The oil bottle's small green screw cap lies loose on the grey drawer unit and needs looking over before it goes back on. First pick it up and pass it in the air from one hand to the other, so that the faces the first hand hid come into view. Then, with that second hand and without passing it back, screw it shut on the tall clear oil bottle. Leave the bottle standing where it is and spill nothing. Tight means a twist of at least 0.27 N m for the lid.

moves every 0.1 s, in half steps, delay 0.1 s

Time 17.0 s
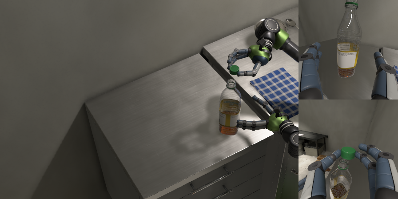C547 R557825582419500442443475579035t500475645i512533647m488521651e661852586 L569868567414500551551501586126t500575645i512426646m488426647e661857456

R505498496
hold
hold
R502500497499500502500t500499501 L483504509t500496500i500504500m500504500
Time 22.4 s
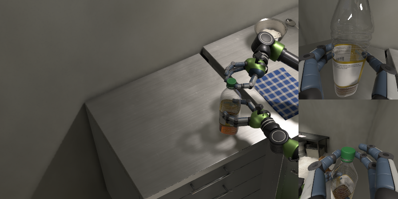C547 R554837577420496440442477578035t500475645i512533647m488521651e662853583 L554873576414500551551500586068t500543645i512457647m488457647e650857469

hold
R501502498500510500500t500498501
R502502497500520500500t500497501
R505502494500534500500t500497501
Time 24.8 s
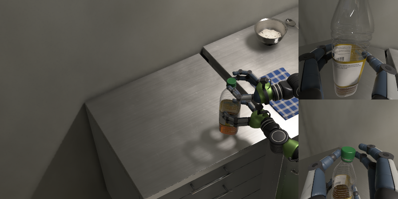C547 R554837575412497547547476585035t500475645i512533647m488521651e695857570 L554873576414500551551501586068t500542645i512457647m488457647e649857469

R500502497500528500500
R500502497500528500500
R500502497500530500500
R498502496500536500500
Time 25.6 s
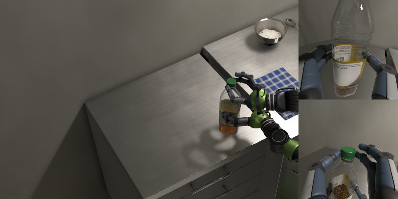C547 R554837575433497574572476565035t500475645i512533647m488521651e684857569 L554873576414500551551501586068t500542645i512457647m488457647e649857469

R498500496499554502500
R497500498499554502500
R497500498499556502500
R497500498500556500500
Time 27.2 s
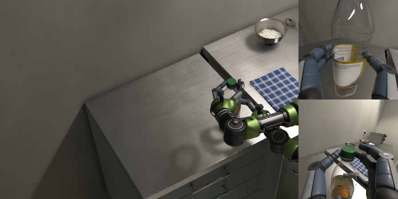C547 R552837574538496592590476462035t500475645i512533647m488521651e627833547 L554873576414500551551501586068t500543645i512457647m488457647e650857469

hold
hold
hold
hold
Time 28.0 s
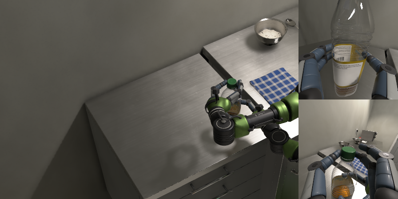C547 R552837574549497587585477452036t500474645i512533647m488521651e621826546 L554873576414500551551501586068t500543645i512457647m488457647e650857469

R504500501496486505500t500500499i500503500m500503500
R507500500492472507500t500499500i500504500m500504500
R508498499491462508500t500497500i500505500m500505499
R511496499488454509500t500493500i500505500m500510497
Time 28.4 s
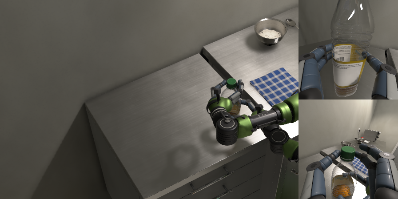C547 R552838574543499590588478458040t500472645i512536647m488523651e625830547 L554873576414500551551501586068t500542645i512457647m488457647e650857469

R511494499488450509500t500494500i500502500m500511497 L503502500
R510494500488450509500t500498500i500498500m500507497
R510496500487448507500i500495500m500503498
R510496500487448507500i500493500m500500499
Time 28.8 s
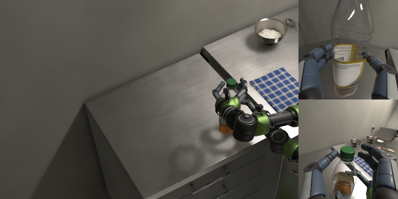C547 R553837574519507598596480482052t500466645i512539647m488532648e638841549 L554873576414500551551501586068t500542645i512457647m488457647e650857469

R510496500485448506500m500499500
R510494500486448505500
R510496503485450503500
R510496503485450503500
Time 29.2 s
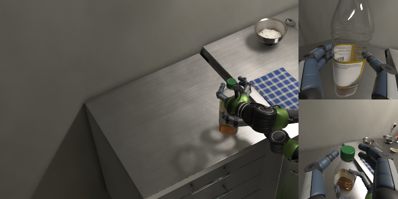C547 R553837574492515599598482511048t500467645i512533647m488532647e651849554 L554873576414500551551501586068t500542645i512457647m488457647e650857469

R509496505483450502500
R509496505484448501500
R509496505484448501500
R509496505486448499500
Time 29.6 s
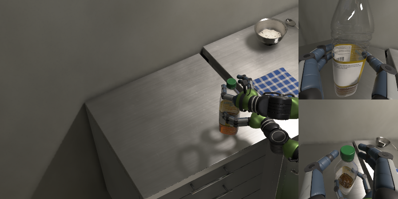C547 R553837575466523591591485538048t500467645i512532647m488532647e663854560 L554873576414500551551501586068t500542645i512457647m488457647e650857469

R508496503484450498500
R508496503485450496500
R506496505485450496500
R506496505486448495500
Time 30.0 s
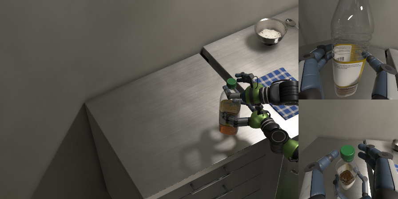C547 R554837575443531577578488562048t500467645i512532647m488532647e673856565 L554873576414500551551501586068t500542645i512457647m488457647e650857469

R506496505485448493500
R505494504486448492500
R505496504486448492500
R505494504487448490500
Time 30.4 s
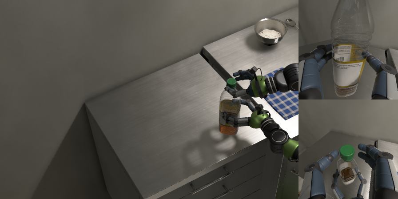C547 R554837576427538556558491581048t500467645i512532647m488532647e679857569 L554873576414500551551501586068t500542645i512457647m488457647e650857469

R505496504487448490500
R502494504489448489500
R502494504489448489500
R500494503490448487500
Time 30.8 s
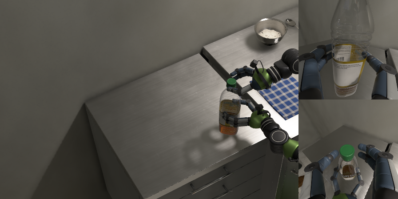C547 R554837576418545535537494593048t500467645i512532647m488532647e679857570 L554873576414500551551501586068t500542645i512457647m488457647e650857469

R502494504490448487500
R501494506493448487500
R501496506494448485500
R501496506497446488500
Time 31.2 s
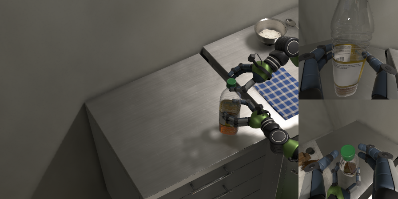C547 R554837576415552506506498600047t500467645i512532647m488532647e672856573 L554873576414500551551501586068t500542645i512457647m488457647e650857469

R501496506497446490500
R501496506499446494500
R501498506500448497500
R499498504500452500500
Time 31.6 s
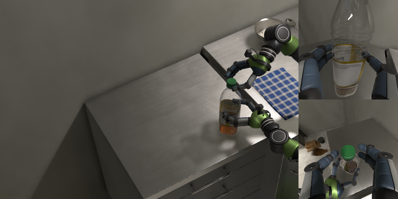C547 R554836576420557482478500598047t500467645i512532647m488532647e661853579 L554873576414500551551501586068t500542645i512457647m488457647e650857469

R500498503500460500500
R499498502500474500500
hold
R501498498
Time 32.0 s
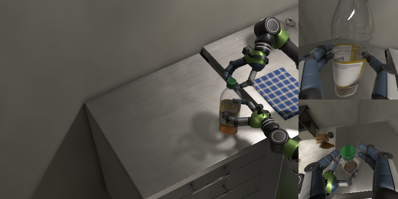C547 R554836577426557464456500590047t500467645i512532647m488532647e654851584 L554873576414500551551501586068t500542645i512457647m488457647e650857469

R501498498500498500500
hold
hold
Rt500504501i500496500m500495500
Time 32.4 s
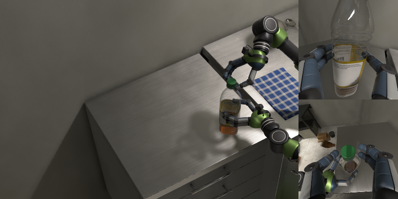C547 R554836577427557462454500589047t500467645i512532647m488532647e654850584 L554873576414500551551501586068t500542645i512457647m488457647e650857469

Rt500511501i500488500m500488500
Rt500512500i500488500m500488500
Rt500504499i500497499m500497499
Rt500513495i500492497m500491497
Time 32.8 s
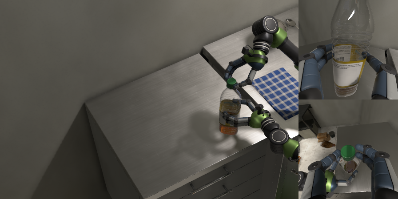C547 R554836577427557462454500589032t500475646i512524647m488524647e653850584 L554873576414500551551501586068t500542645i512457647m488457647e650857469

Rt500525488i500483493m500481492
R503498500500502500500t500532484i500476491m500475490
R504498498500510500500t500530485m500475490
R504498498500520500500i500475491m500473490
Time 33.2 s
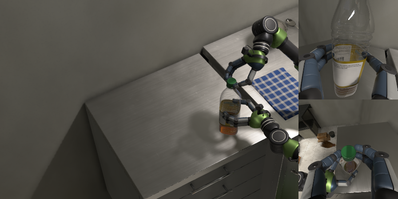C547 R554836577427557463454500589029t500478644i512523646m488524646e654850584 L554873576414500551551501586068t500543645i512457647m488457647e650857469

R504500495500534500500t500529486
R505500494500544500500m500473489
R503498492500550500500
R505498494500554500500
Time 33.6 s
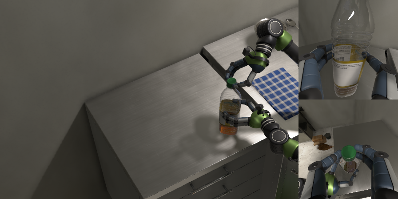C547 R554836577423557473467500595028t500478644i512523646m488524646e658852581 L554873576414500551551501586068t500542645i512457647m488457647e650857469

R503498492500554500500
R505498494499554502500
R502498494499554502500
R502498494499554502500
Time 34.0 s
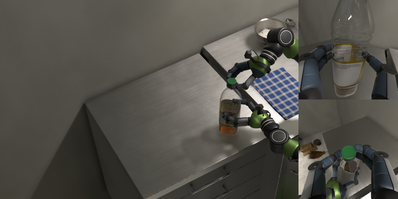C547 R554837576419558496495500600028t500478644i512523646m488524646e665855576 L554873576414500551551501586068t500542645i512457647m488457647e650857469

R502498494499554502500
R502498494500554500500
R502498494500556500500
R500498493502556501500
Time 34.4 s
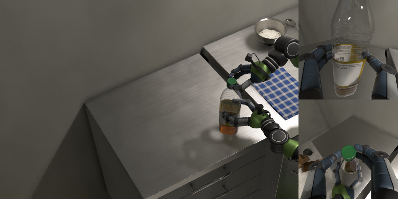C547 R554837576421558519524500597028t500478644i512523646m488524646e670856572 L554873576414500551551501586068t500542645i512457647m488457647e650857469

R500498493500554503500
R500498493500554503500 Lt500482499i500517497
R500498493500554503500
R499498494500554500500
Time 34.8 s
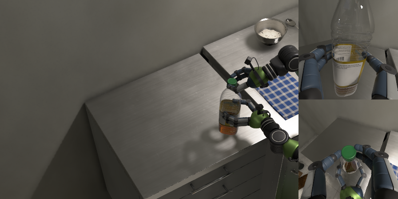C547 R554837576430558542551500586028t500478644i512523646m488524646e671856569 L554873576414500551551501586068t500543645i512458646m488457647e650857469

R499498494500554500500
R499498494500556500500
R499498494502556501500
R498498496500556503500t500528488i500475490m500472489
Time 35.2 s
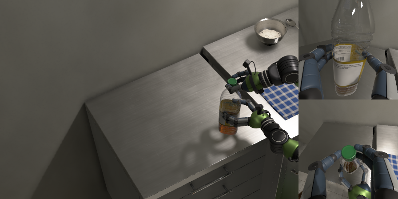C547 R553837575442558558570500571028t500478644i512523646m488524646e666855566 L554873576414500551551501586068t500543646i512458646m488458647e650857469

R498498496500554503500
R498498496499554502500
R498498496500554500500
R495498496500556500500
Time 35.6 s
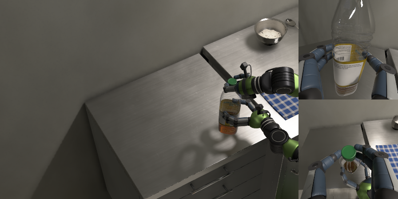C547 R553837575464558573590500544028t500478644i512523646m488524646e658853562 L554873576414500551551501586068t500543646i512458646m488458647e650857469

R495498496502556501500
R497498498502554501500
R497498498502548501500
R498498499500542500500
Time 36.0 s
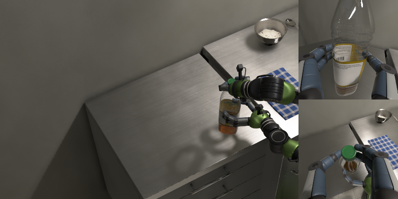C547 R553837575483557580598500521028t500478644i512523646m488524646e649848557 L554873576414500551551500586068t500543646i512458646m488458647e650857469

hold
R501498498499518502500
Ri500474489m500471487
hold
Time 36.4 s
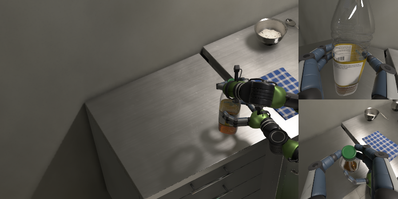C547 R553837575500557582600499501028t500478643i512523646m488524647e643845554 L554873576415500552552500585068t500543646i512458646m488458647e650857469

hold
R502500501500502500500
Rt500521492i500480492m500477491 Lt500485499i500512499m500511499
R502500501500498500500t500507498i500493498m500492498 L503502500t500495500i500504500m500504500
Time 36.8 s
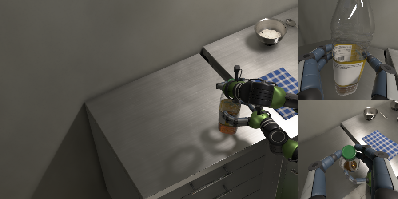C547 R553837575500557582600500499028t500478643i512523646m488524647e642845554 L554873576415500552552500585068t500543646i512458646m488458647e650857469

R503498500500496500500t500499500i500501500m500501500 L503500500t500501500i500499500m500499500
R503500500500494500500t500498500i500502500m500502500 Lt500502500i500498500m500498500
R503498500t500497500i500503500m500503500 Lt500503500i500497500m500497500
R502492497500502500500t500496500i500503500m500504500 Lt500503500i500497500m500496500
